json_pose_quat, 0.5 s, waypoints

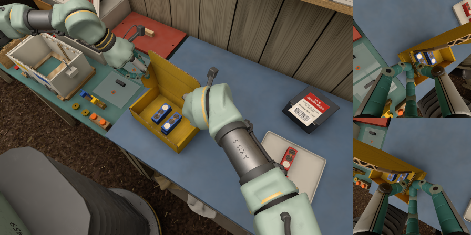R 571 -105 970, 30 39 -87, -3 -91 -42, 2, tips 0 -12 147, 7 5 146, -4 5 146. L 570 104 971, 30 -39 -87, 4 -91 42, 2, tips 0 11 147, 8 -5 146, -2 -6 147. Base. Camera 313 -292 1524, 32 34 -88, 65 -76 -5
{"right": {"position": [0.571, -0.105, 0.970], "rotation": [0.211, -0.966, 0.048, -0.145], "gripper": 0.002, "thumb": [0.000, -0.012, 0.147], "index": [0.007, 0.005, 0.146], "middle": [-0.004, 0.005, 0.146]}, "left": {"position": [0.570, 0.104, 0.971], "rotation": [0.210, 0.966, 0.051, 0.144], "gripper": 0.002, "thumb": [0.000, 0.011, 0.147], "index": [0.008, -0.005, 0.146], "middle": [-0.002, -0.006, 0.147]}, "base": [0.000, 0.000, 0.000]}

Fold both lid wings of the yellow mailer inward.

{"right": {"position": [0.538, -0.101, 0.946], "rotation": [0.217, -0.956, 0.032, -0.193], "gripper": 0.015, "thumb": [0.000, 0.007, 0.136], "index": [-0.016, -0.009, 0.129], "middle": [0.017, -0.010, 0.127]}, "left": {"position": [0.539, 0.101, 0.946], "rotation": [0.218, 0.957, 0.027, 0.189], "gripper": 0.017, "thumb": [0.000, -0.009, 0.135], "index": [-0.016, 0.009, 0.128], "middle": [0.020, 0.011, 0.128]}}
